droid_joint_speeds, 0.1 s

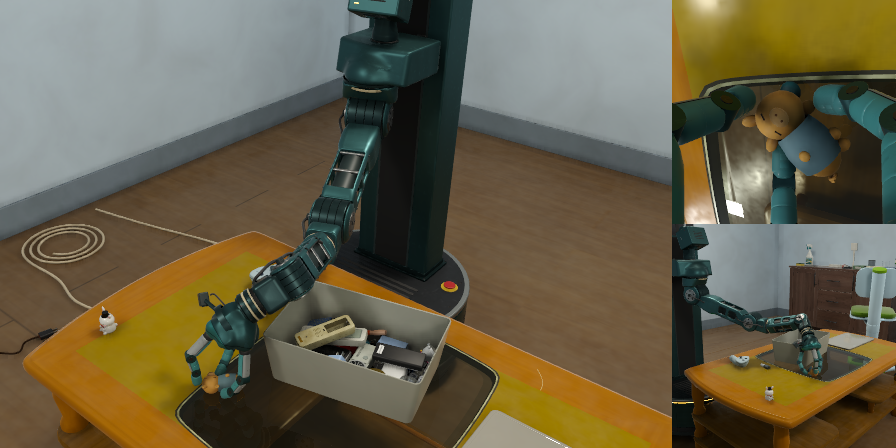R joints -22 64 38 -51 -66 -117, 753 147 23, 34 -17 -93, -77 52 -37, 47, tips 0 -31 152, 27 16 152, -28 16 152. Torso joints 121. Camera 1376 888 905, -69 -52 -50, -61 79 2

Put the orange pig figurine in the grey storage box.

[0.00, 0.00, 0.00, 0.00, 0.00, 0.00, 0.74, 0.000, 0.013, 0.000, 0.000, 0.000, 0.000, 0.000, 0.000, 0.000, 0.000]
